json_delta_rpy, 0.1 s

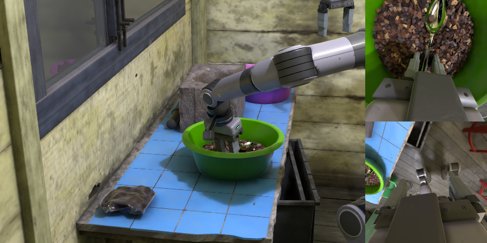R 396 76 332, 0 0 -100, 0 -100 0, 94. L 332 528 47, 9 -27 -96, -94 -34 1, 31. Camera -940 1460 747, 80 -49 -35, -53 -85 -3

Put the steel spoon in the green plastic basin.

{}
